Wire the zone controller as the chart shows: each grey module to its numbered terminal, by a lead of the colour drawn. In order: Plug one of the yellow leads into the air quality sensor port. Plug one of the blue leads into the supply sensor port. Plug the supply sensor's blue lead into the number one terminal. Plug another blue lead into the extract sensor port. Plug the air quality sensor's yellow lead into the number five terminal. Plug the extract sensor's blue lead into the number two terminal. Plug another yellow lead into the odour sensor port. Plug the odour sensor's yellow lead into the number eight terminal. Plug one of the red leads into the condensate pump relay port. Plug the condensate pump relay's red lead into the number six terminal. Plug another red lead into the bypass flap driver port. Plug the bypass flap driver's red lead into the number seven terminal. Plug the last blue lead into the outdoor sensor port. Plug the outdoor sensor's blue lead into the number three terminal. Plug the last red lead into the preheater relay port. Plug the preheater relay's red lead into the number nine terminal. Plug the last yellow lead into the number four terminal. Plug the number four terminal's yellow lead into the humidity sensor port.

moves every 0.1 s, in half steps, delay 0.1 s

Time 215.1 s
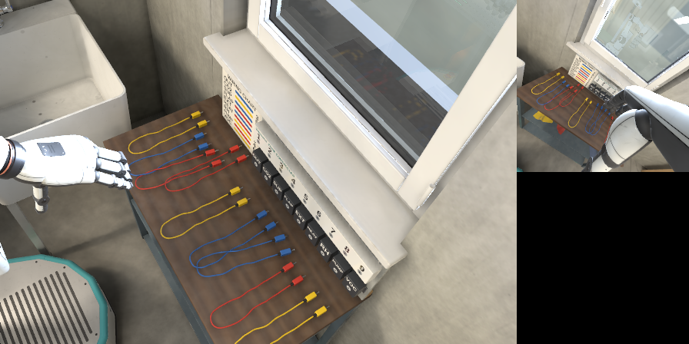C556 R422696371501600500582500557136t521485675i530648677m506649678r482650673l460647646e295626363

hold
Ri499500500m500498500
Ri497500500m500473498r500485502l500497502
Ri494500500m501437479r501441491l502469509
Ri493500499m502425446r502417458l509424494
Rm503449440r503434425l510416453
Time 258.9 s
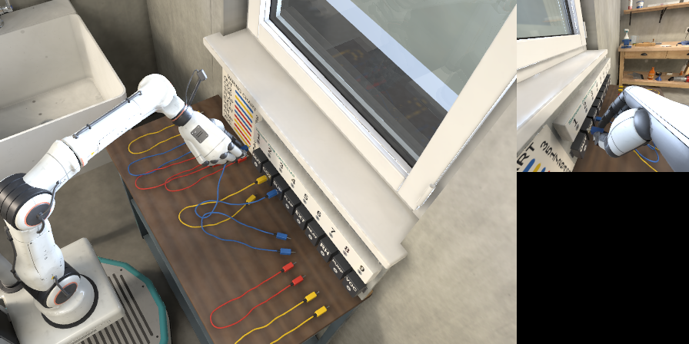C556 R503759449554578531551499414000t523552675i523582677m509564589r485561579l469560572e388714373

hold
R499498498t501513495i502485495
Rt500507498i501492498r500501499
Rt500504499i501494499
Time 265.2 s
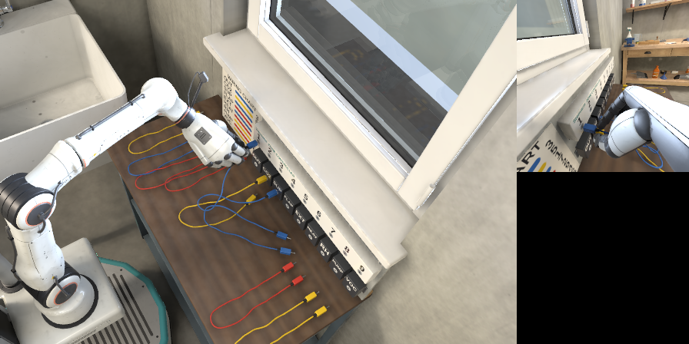C556 R505760449555576535553500415000t521550676i523581678m509562605r486557594l470555585e387714371

Rt500503500i500495500
Rt500503500i501495500
Rt500503501i500500499
Rt501500500i500497499
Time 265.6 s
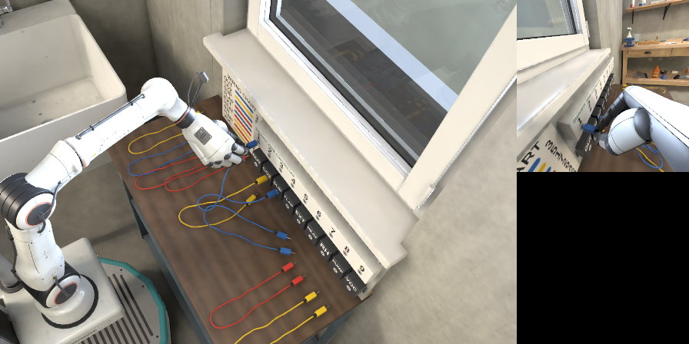C556 R505760449555576535553500415000t521553677i523578678m509562605r486557594l470555585e387714371

Rt501505498i501492498m500500499r500501498l500500498
Rt501509497i502488497m500499495r500500496l500500496
Rt501511497i502487496r500500496l501501496
R502498499m500500495r500500496l501501496
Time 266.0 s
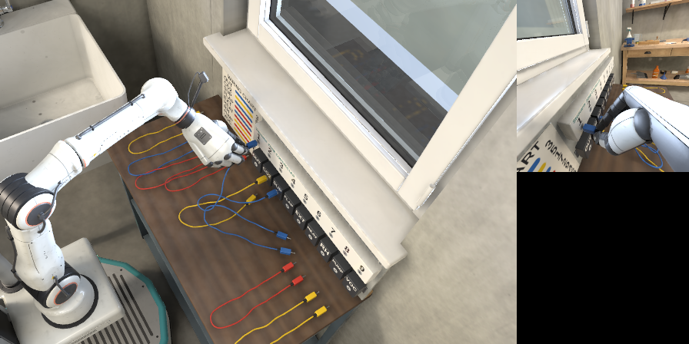C556 R505760449555576534553500415000t522553676i523576678m509561601r486557590l470556581e387714371

R506496504i502487496m500500495r500500496l501501496
R512494508t501511497r500500496
R514494510m500500496r500501496l500501497
R515496511t502512496m500500496r499501496l500501497
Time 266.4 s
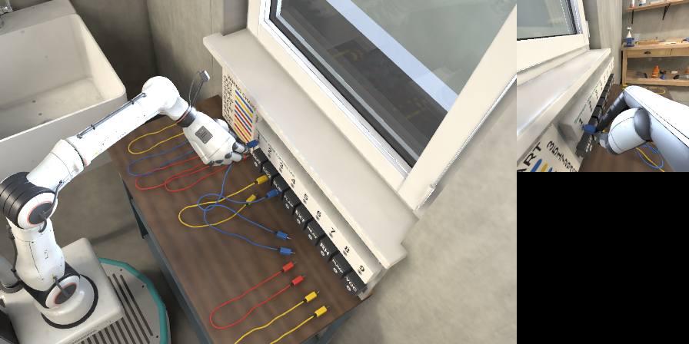C556 R506760450554577534553500415000t520554676i523576679m509561596r486557585l470557577e388714372

R513498512m500500496r499501496l500501497
Rm500501496r499501497l500501497
R501496502
R494496496t503511497m500502498r500502498l500501498
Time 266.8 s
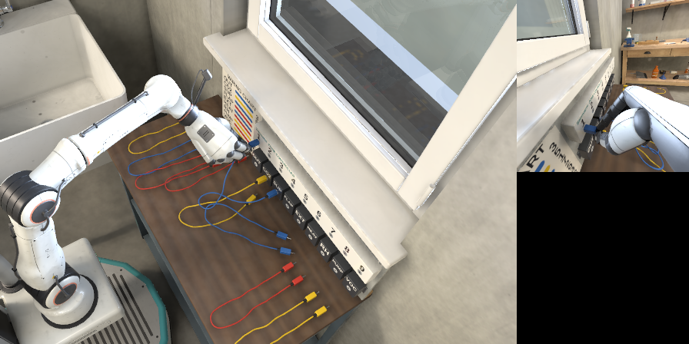C556 R506759450554577534553500415000t520554676i523577679m509562591r486558581l469559573e389714372

hold
R497496497
Rr499502499
hold
hold
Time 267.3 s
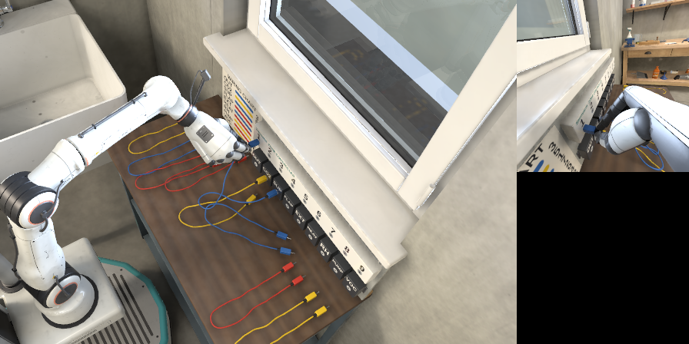C556 R506759450555576534553500415000t521554676i523576679m509564590r485561579l469559572e388714372

Rt502510497i502488496m500500501r500500501l501500501
Rt501503499i501497498m500499506r501497504l501498505
Rt501495500i500507499m500496509r500499507l501497509
Rt500493500i498513500m500499507r500498508l501497510
Rt500492500i498510499m500500504r500499505
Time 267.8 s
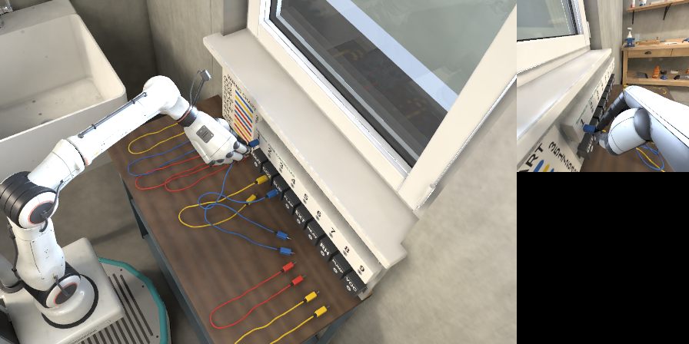C556 R506759450555576535553500415004t521549676i522586678m509562599r486558588l470556582e388714372

Rt500496500i499504500m500500503r500500503
Rm500500503r500500503l500500502
Rm500500503r500500503
Rm500500503r500500503
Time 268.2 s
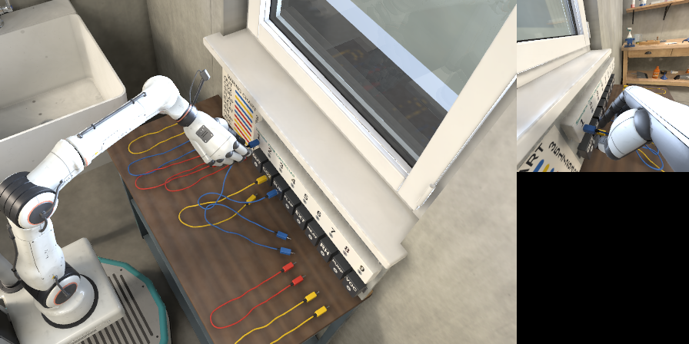C556 R506759450555576535553500415007t521546676i522587678m509561603r486558592l469556585e388714372

Rm500500503r500499502l501500500
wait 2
R488480490t500497500i499503500
R477464479
R481460462499502498500t500495500i499505500
